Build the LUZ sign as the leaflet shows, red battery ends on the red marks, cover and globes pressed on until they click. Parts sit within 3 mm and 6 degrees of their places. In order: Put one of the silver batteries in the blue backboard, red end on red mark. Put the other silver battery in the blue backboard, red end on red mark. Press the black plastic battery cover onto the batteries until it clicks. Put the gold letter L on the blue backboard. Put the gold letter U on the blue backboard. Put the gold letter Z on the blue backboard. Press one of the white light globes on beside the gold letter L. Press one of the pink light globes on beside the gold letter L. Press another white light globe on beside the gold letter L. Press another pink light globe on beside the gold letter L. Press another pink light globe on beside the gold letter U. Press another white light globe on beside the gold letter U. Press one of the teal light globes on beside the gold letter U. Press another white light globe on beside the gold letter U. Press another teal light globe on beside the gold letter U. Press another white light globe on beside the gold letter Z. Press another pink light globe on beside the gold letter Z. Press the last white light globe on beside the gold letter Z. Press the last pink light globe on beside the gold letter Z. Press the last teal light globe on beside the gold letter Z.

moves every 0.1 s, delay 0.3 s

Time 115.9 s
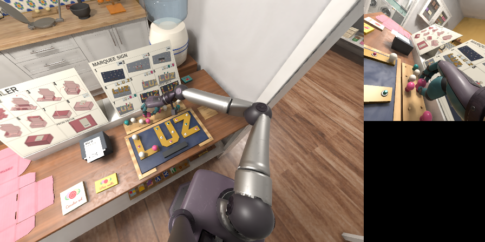C559 R455654359458591496410458490018t515529624i524563625m505561625r490540558l478541553e580609329

R487504429499480502500t501519494r500502499
R488505434499482502500
R490509443499485502500t501518494
R492509459499490501500
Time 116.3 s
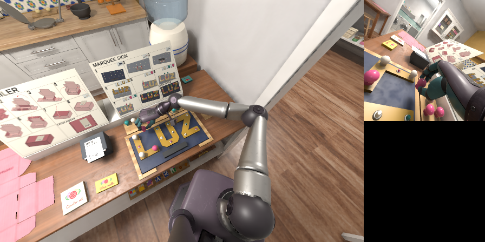C559 R451656336459590486415456470018t515529624i524563625m505561625r490542556l478542551e579613330

R496506476
hold
hold
hold
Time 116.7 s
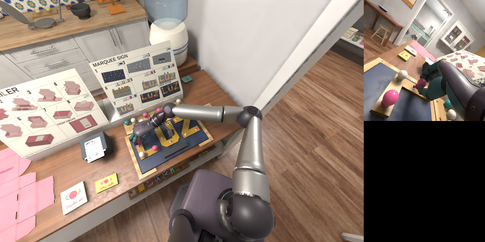C559 R448658319460589478422454458018t515529624i524563625m505561625r490543556l478542551e575616331

hold
R499502499
R498504500
R496506500
R495507500
R497507499
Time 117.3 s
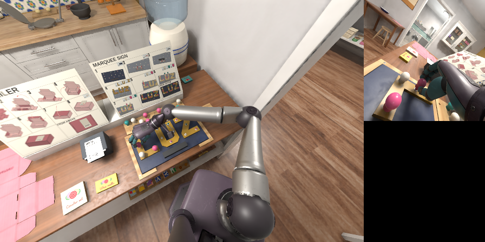C559 R448659317460589478422454457018t515529624i524563625m505561625r490543556l478542551e575617331

R500509499
R501512499e500512499
R501515499
R501513499t501519494i498487496
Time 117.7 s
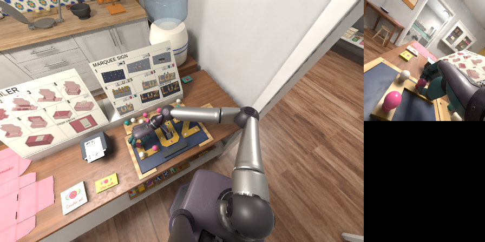C559 R446661318460589478422454457018t515529624i524563625m505561625r490543556l478542551e573618331

Rt502520494i498485495m500489496
R500505498t503522492m500486494
R500500498t503523492
R500497498i497484495
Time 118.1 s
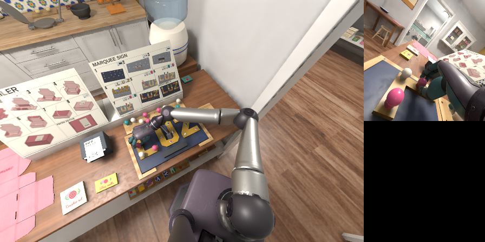C559 R446663318459589478422454458018t515531623i524565626m505563625r490543556l478542551e573620331

R500495498
hold
Rt502522492i498487496m500489496
Rt502519494i498489497m500491497
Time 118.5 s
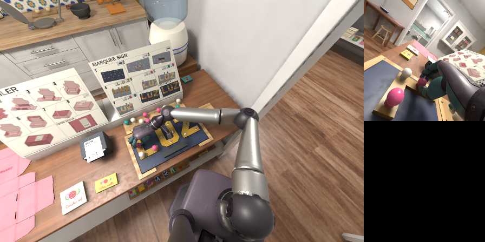C559 R446662318460589478422454457017t515531623i524565626m506562625r490543556l478542551e573620331

Rt502522492i498488496m500490496
Rt503525491i498487496m500488495
Rt503526490i498486495m500488494
Rt501514496i499493498m500494497
R501499498t499500500i499500500m499500500
Rt500498500i500503500m500502500
R501500499t500496500i500505500m500504500
Rt500494500i500507500m500509500r500499502l500499501
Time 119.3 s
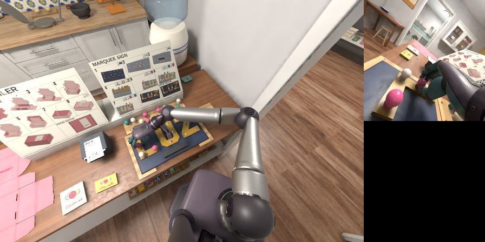C559 R446662318460589478422454457018t515530624i524564626m506562625r490543556l478542551e574619331

Rt501494500i500505500m501509500r500497503l500499503
R500495502t500497500i500502500m501505500r500498506l500499503
R500486509502500500500r500499504l501498506
R500480522504501499500t500501500m500499500r500500503l500500503
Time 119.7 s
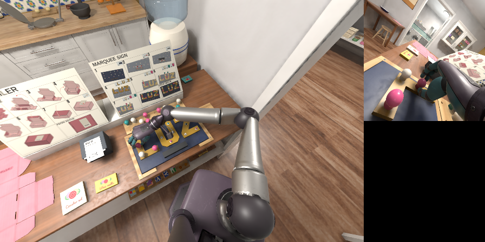C559 R446662318460589478422454457030t514524624i524570626m505568626r490542557l478541552e574619331

R501481538507502498500r500500502l500500503
R501487550510503497500r500500502l500500502
R501493557512503496500r500500502
R500496559514503496500r500500502e486485504
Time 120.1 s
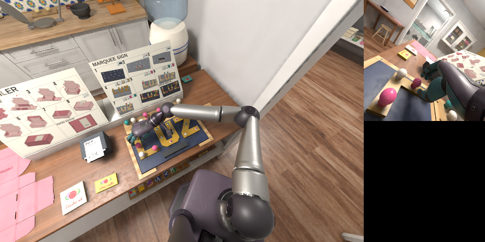C559 R446658322460590480422456457033t515523624i524571626m506571626r490541562l478540557e573617331

R500498560514503495500r500500502l501500501e482486504
R500498560514504495500r500500502e483488503
R501499560514504495500e482491503
R501500555513503496500e481494503
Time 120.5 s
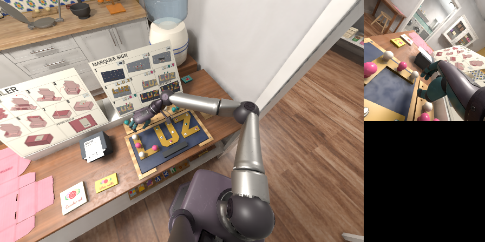C559 R446656341464593493419465454033t515523624i524571626m506571626r490540564l478539559e570611332

R501501548510502497500
R501502534507502498500
R500501519
hold
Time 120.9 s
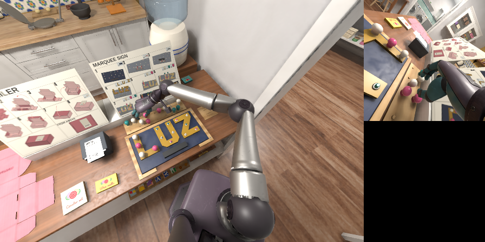C559 R447657361468595508415476453033t515523624i524571626m506571626r490540566l479539559e564609333

hold
hold
R501499499
R501501499
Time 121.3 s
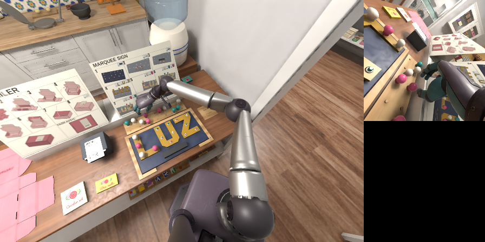C559 R447657368470594513414479453033t515523624i524571626m506571626r490540566l479539559e561608334

R502510499
R502520499
R502526499
R502524499
R501516499
hold
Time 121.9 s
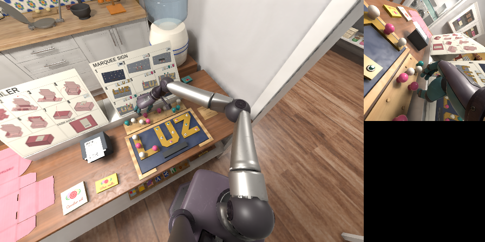C559 R447660368470595513414479453033t515523624i524571626m506571626r490540566l479539559e561610334

R501502499
hold
hold
hold
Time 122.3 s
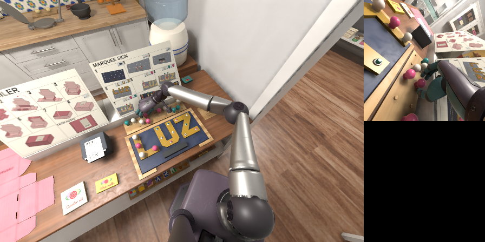C559 R447667368470594513414479453033t515523624i524571626m506571626r490540566l479539559e561613333

R500499499t500504500i500493499m500494499
R499499498
Rt500504500m500495500
Rt500504500i500496500m500496500
Rt500499500i499501500m500496500
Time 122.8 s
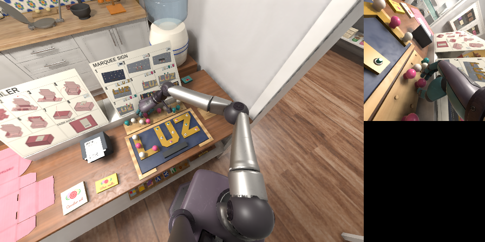C559 R447667368470594513414479453028t515525624i524568625m506568625r490540566l479539559e561613334

Rm500495500
R501494499t501505499i499498499m500499499
R501487499t501516496i499492498m500496498r500500498l500500498
R503475497t501518495m500495497r500500497
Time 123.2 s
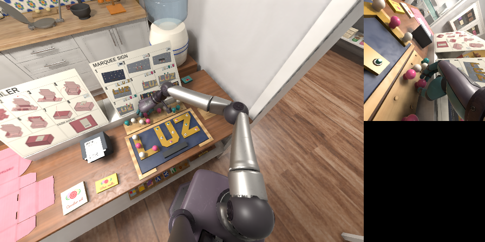C559 R447667368470594513414479453023t515526624i524565625m506563625r490540566l479539559e561613334

R506467493t501513497l501500497
R518466481500500501500t501515496i499492498m499493497r500500497e525481496
R530472468t502517495i499490497m499491496r500500497l501500498e541485492
R541483458499500502500l500500498e554488487
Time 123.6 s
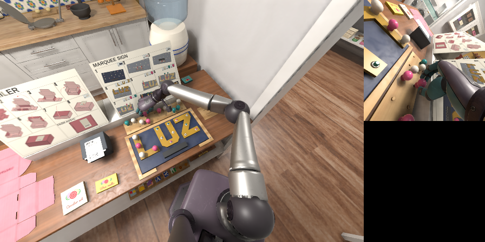C559 R447662368470594513414479453020t515529624i524564625m506563625r490540564l479540558e561611333

R545492453t502519494i498489497r500500497l500500498e558493483
R547500451499499502500t502521493i498488496m500490496l500500498
R547503451t503524492i498487496m500489496r499500497l500500498
R548503451499500502500t503525491i498486495m500488495r499501498l500501498
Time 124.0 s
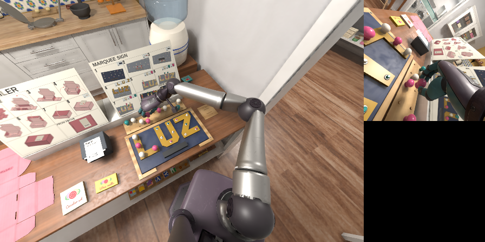C559 R457653358469594513415478453019t515529624i524564625m506563625r491540561l479540555e572604331

R547504451
R547504451498500502500r500501499l500501499
R546505452e549504465
R541507458r500501499l500501499
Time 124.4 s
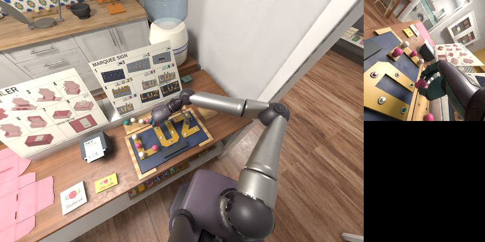C559 R472654343467593512415476453018t515530624i524564625m506562625r490540558l479540552e591603324

R533509466499499501500
R520508478
Rt502521493i498488496m499490496r500501499
Rt502516495i498490497m500492497
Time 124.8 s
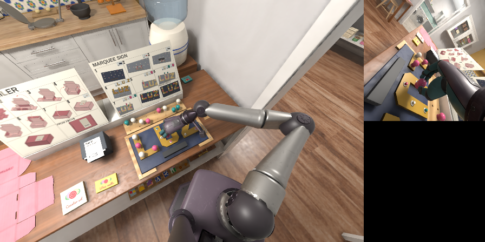C559 R486656329465593511415474453018t515530624i524564625m506562625r490541557l478541552e608603313

Rr500501499
Rt502517495
hold
R500501499498500500500
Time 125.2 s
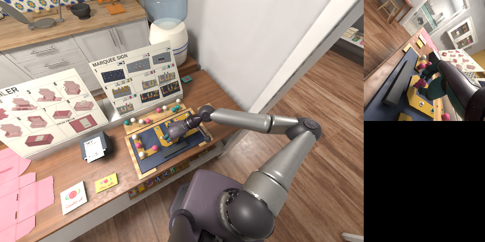C559 R490658325464593511416473453019t515530624i523564625m506562625r490542556l478542551e613605309

R500503500493500500500
R498506500492500500500
R496507501
R496507500497500500500
R499508499
